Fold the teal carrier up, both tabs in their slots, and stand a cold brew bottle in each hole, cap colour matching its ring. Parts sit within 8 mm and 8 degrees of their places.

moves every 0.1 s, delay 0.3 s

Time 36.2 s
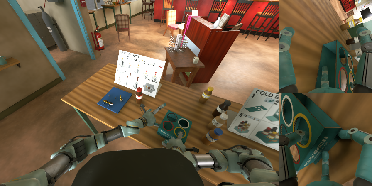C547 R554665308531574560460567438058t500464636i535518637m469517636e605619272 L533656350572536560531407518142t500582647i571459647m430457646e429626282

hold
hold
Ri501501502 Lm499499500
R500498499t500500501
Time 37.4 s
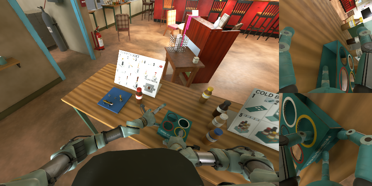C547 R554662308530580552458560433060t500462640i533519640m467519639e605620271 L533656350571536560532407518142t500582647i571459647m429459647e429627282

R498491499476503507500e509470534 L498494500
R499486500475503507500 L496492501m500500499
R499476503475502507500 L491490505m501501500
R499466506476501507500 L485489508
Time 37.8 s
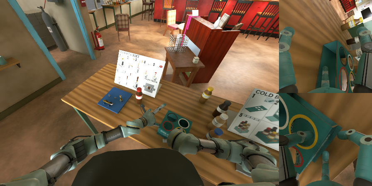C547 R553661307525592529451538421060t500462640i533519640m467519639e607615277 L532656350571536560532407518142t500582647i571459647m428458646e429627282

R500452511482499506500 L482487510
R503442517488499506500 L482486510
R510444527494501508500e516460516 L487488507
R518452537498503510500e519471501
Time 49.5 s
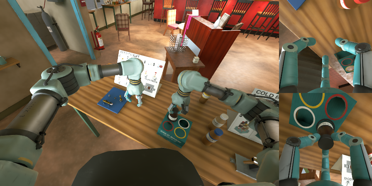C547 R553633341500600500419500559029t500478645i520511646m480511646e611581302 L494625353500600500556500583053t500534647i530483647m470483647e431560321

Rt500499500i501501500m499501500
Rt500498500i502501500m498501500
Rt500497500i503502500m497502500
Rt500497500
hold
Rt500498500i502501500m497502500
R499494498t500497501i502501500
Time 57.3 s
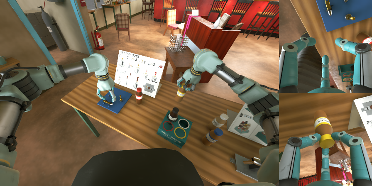C547 R569615374500595530461473588029t500479646i521511646m480511646e612575304 L451624359500600500527500596053t500534647i530483647m470483647e400558310

R456487484501485500500 L468497501500489500500
R475491490501491500500 L482497500
hold
hold
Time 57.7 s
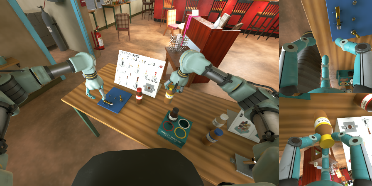C547 R548613368494595530445471578029t500479646i521512646m480511646e606574309 L435623361500600500514500599053t500534647i530483647m470483647e392558305

hold
hold
hold
hold
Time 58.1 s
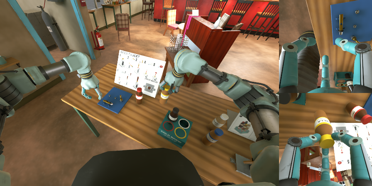C547 R541611366492595530439471573029t500479646i521512646m480511646e604574311 L431623361500600500508500600053t500534647i530483647m470483647e390558303

hold
L501498498
R501499498
hold
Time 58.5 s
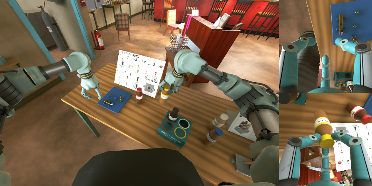C547 R541611366491595530439471573029t500479646i521512646m480511646e604574311 L430623361500600500508500600053t500534647i530483647m470483647e390558303

Rm529486482
R500497499
hold
hold
B500500497
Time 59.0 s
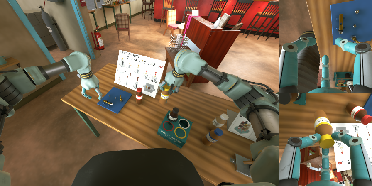C547 R541611366491595530439471573029t500479646i521512646m480511646e604574311 L431623361500600500508500600053t500534647i530483647m470483647e390557303

B500501487
B501503473
R501498498 B501505459
L501499499 B501506447
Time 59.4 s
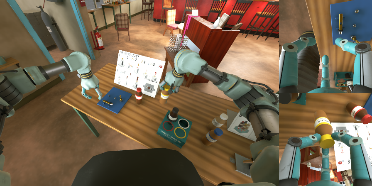C547 R541611366491595530439471573029t500479646i521512646m480512646e603574311 L431623361500600500508500600053t500534647i530483647m470483647e390557303

B501507437
B502507430
B502508426
B502508426
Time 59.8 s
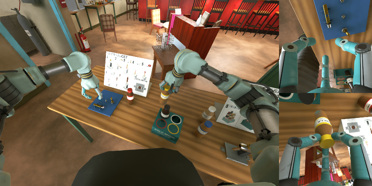C547 R542611366491595530439471573029t500479646i521512646m480512646e602574313 L431623361500600500508500600053t500534647i530483647m470483647e389557300

B501507428
B501507433
B501506442
B501505453
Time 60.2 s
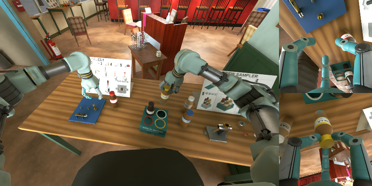C547 R541611366491595530439471573029t500479646i521512646m480512646e602574313 L431623361500600500508500600053t500534647i530483647m470483647e388558300

B501504466
B501502479
hold
hold
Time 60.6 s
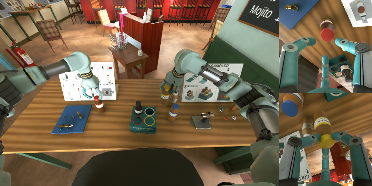C547 R541611366491595530439471573029t500479646i521512646m480512646e603574312 L431623361500600500508500600053t500534647i530483647m470483647e389557302

hold
hold
R485496484500495500500 L496498499500499500500
R470495470500490500500 L493499499500498500500
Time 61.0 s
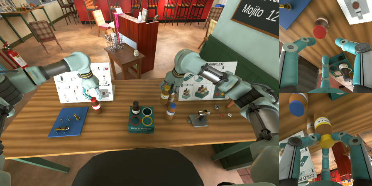C547 R541611366491595530439471573029t500479646i521512646m480512646e604574311 L431623361500600500508500600053t500534647i530483647m470483647e390557303

R457495458500486500500 L490499499500497500500
R453496453500486500500 L489498498
R452498450499486500500 L489498498500497500500
R453500449499487500500e475502514 L489498497500497500500
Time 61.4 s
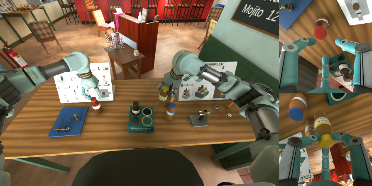C547 R536611361489595530434471570029t500479646i521512646m480512646e603574311 L430623361500600500507500600053t500534647i530483647m470483647e390557303

R455502448500486500500t500521489i470485480m529486482e472504514 L489498497501497500500
R459503450500487500500e472506513 L490498497501497500500
R471502462e480506509
R484500477500495500500e487502506 L497499498500498500500
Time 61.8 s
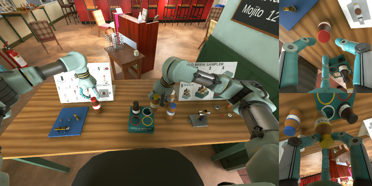C547 R521611346485595528425471559029t500479646i521512646m480512646e597572315 L426623361500600499504501600053t500534647i530483647m470483647e389557302

hold
R499499496
L501498499
hold
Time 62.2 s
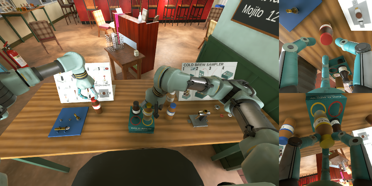C547 R512612335483595526419471551029t500479646i521511646m480512646e590573319 L424623361500600500501500600053t500534647i530483647m470483647e387557301

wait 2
L501498499
R502498499
L502498499
hold
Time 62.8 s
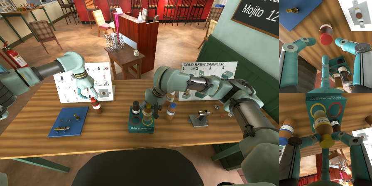C547 R512612335483595526419471551029t500479646i521511646m480512646e590573319 L424623361500600500501500600053t500534647i530483647m470483647e387557301

R501498498
Ri469486480m529487482
hold
hold
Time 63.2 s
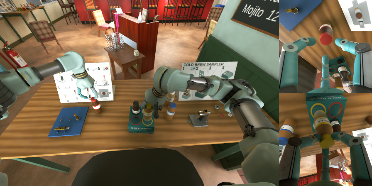C547 R512612335483595526419471551029t500479646i521511646m480512646e590573319 L424623361500600500501500600053t500534647i530483647m470483647e387557301

R502502497498500500500 L499512500
R503506497496500500500 L498524501
R503510497496500500500 L498531501
R502512498 L499528500t500496500i496502500m504502500
R501513498 L501519499t500495500m504503500
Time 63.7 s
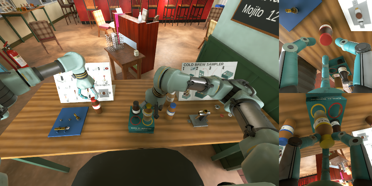C547 R513612334483595525419472552029t500479646i521512646m480512646e590573319 L424624361500600500501500600053t500534647i530483647m470483647e387558301

R500513498 Lt500495500i496502500m504503500
R500509498 L501503498t500495500i496502500m504503500
R500505498 Lt500495500i496502500m504502500
Lt500495500i496503500m505502500
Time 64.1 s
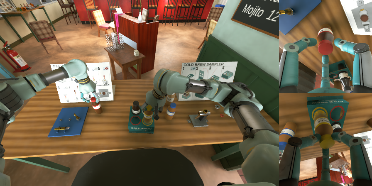C547 R513617334483596522419473552029t500479646i521512646m480512646e591576317 L424633362500600500501500600045t500530647i527485647m473485647e388563301

Lt500495500i496503500m505502500
Lt500501500i496503500m504502500
R501498498 Lt500501500i499500500m504503500
R501500498 Lt500490496i489506495m511506495
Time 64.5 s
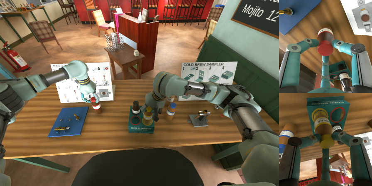C547 R513619334483596522419473552029t500479646i521512646m480512646e591579317 L424634362500600500501500600035t500525647i522487647m478487647e388564301

R501511498 Lt500480492i478512488m522512488
R501523499 Lt500477489i473515484m526515483
R501530498e499532487 Lt500483492i478513488m521512487
R500530498 Lm520513488
R500524498
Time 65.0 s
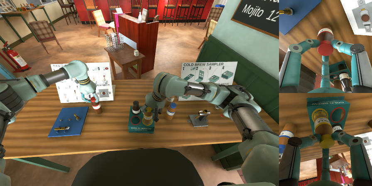C547 R513620334483596523419473552029t500479646i521512646m480512646e591580317 L424634362500600500501500600030t500523646i521488646m481489646e388564301

R500517499
R501509499
Rt500520490i468487480m529486482
R501500498
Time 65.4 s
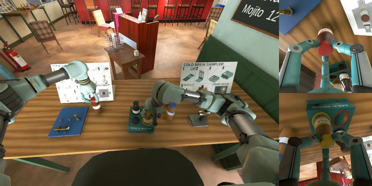C547 R513631334483596522419474552029t500479646i521512646m480512646e591590312 L424634362500600500501500600030t500523646i520488646m481489646e388564301

hold
hold
hold
R500499499t500510496i483492492m516493493
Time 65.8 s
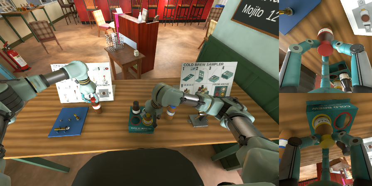C547 R513633334483596522419473552029t500479646i521512646m480512646e591591311 L424634362500600500501500600030t500523646i520488646m481489646e388564301

R500498499t500499500i499500500m501500500 L501497499
R500492499t500499500i501501500m499501500 L501494499
R501484499t500498500i502501500m498501500 L501489499
R501474499t500497500i502502500m498501500 L500479499
R503467501499500500500t500500499i499500500m501500500 L503472497500501500500
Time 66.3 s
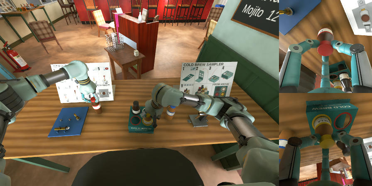C547 R513633334483596522419473552032t500478646i522513647m479513646e591591312 L424634362500600500501500600030t500523646i520488646m481489646e388564301

R512472511497505500500t500491500i506504500m493504500 L520470491500505500500t500482492i477513487m522513487
R524481523494510500500t500491500 L539474484500511500500t500479490i474514484m525514484
R533490534493515500500t500491501e515487497 L554478478499514500500t500477489i472516482m527516482
R538494539492517499500e514490496 L561479475499516500500t500476488i471517481m528516481
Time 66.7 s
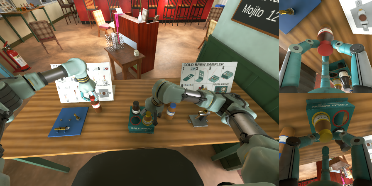C547 R513627334483596522419473552036t500476646i524514647m477513646e591586314 L424630362500600500501500600030t500523646i520488646m481489646e388562301

R539497541492518499500e510492497 L563480473500515500500
R539497541492518498500e507491499 L563480472500515500500
R538498541492518498500 L562481472500515500500
R538499541493518498500 L562482472500515500500
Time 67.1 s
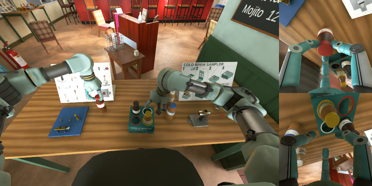C547 R521622343486597518427478564052t500466646i529517647m471517646e596580314 L437623357500600500514500599029t500523646i520488646m481489646e391558304

R538500541493519498500 L562483472500515500500
R539500540493519497500 L563484472500515500500
R540500540494519497500 L564485473499515500500
R540500539494518496500 L564487473499516500500
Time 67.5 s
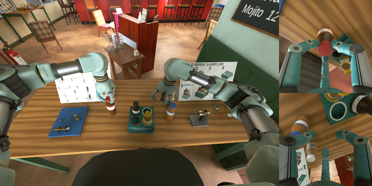C547 R533622356491599511440486579052t500466647i530517647m470517646e598577314 L457617349500600500530500595029t500522646i520488646m482488646e399554309

R541501538494518496500 L565490475500516500500
R539500536495517496500 L562492476500516499500
R528500525496513497500 L545495482500512499500
R516498513 L525497489
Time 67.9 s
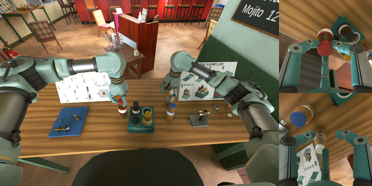C547 R545623369495600505457494590052t500466647i530517647m470517646e596573315 L477613341499600499545501589029t500522646i520488646m482488646e411550315

hold
hold
hold
hold
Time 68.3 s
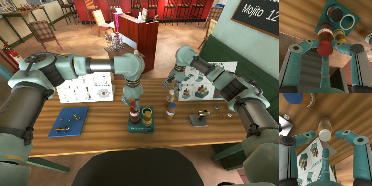C547 R555624379499600499471500596052t500466647i530517647m470517646e592571318 L492612335499600500557501582029t500522646i520488646m482488646e424549319

hold
hold
hold
L499498499
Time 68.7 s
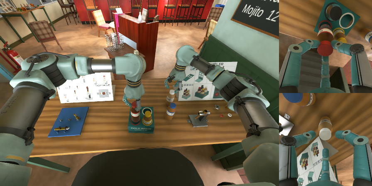C547 R556623379499600499472500596052t500466647i530517647m470517646e592570318 L493612335500600500558500581029t500522646i520488646m482488646e425549320

hold
hold
R500511498 L497505499501500500500
R501523498 L495511499
R501530498 L495515498
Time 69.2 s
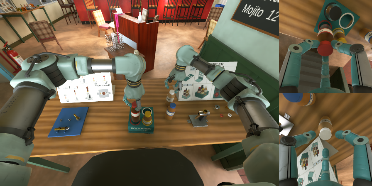C547 R556623379499600499472500596052t500466647i530517647m470517646e592570318 L493612335500600499558500581029t500522646i520488646m482488646e425549320

R500527498t500504500i496498500m503498500 L496515499
R499518498t500505500i496497500m504497500 L498514498
Rt500505500i496497500 L499516498501500500500
Rt500505500i496497500m504498500 L499522498
